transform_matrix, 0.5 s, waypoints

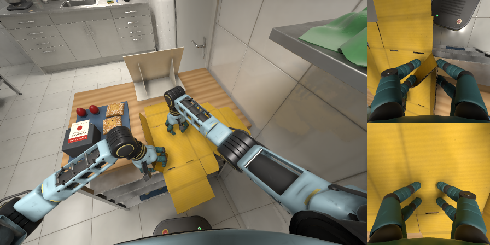R 548 -19 918, 0 0 -100, -21 98 0, 29, tips 19 -22 131, 19 23 131, -19 23 131, -19 -23 131. L 356 77 963, 8 -29 -95, -26 92 -30, 28, tips 19 22 131, 19 -23 131, -19 -34 131, -19 22 131. Base. Head -6 52. Camera 125 -7 1512, 61 -7 -79, -11 -99 0
right matrix: -0.977 -0.214 0.001 0.548 -0.214 0.977 -0.001 -0.019 0.000 -0.001 -1.000 0.918; gripper: 0.029; thumb: 0.019 -0.022 0.131; index: 0.019 0.023 0.131; middle: -0.019 0.023 0.131; ring: -0.019 -0.023 0.131
left matrix: -0.964 -0.255 0.075 0.356 -0.266 0.918 -0.293 0.077 0.006 -0.303 -0.953 0.963; gripper: 0.028; thumb: 0.019 0.022 0.131; index: 0.019 -0.023 0.131; middle: -0.019 -0.034 0.131; ring: -0.019 0.022 0.131
base: 0.000 0.000 0.000
head: -0.106 0.907

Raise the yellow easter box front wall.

right matrix: -0.977 -0.212 0.000 0.549 -0.212 0.977 0.000 -0.020 0.000 0.000 -1.000 0.910; gripper: 0.036; thumb: 0.019 -0.027 0.131; index: 0.019 0.025 0.132; middle: -0.019 0.024 0.131; ring: -0.019 -0.021 0.131
left matrix: -0.962 -0.261 0.086 0.363 -0.274 0.916 -0.294 0.083 -0.002 -0.306 -0.952 0.961; gripper: 0.023; thumb: 0.019 0.023 0.131; index: 0.019 -0.016 0.132; ring: -0.019 0.020 0.131
